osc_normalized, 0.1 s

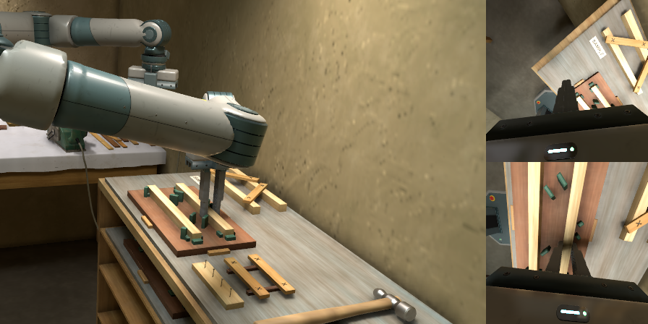R 629 39 46, 0 0 -100, 100 -7 0, 21. L 604 360 175, 0 0 -100, 83 -56 0, 0. Base. Camera -34 -1132 582, 51 81 -29, 85 -51 9

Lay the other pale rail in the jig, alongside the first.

[0.000, 0.000, 0.000, 0.000, 0.000, 0.000, 0.44, 0.000, 0.000, 0.000, 0.000, 0.000, 0.000, 1.00, 0.000, 0.000, 0.000]
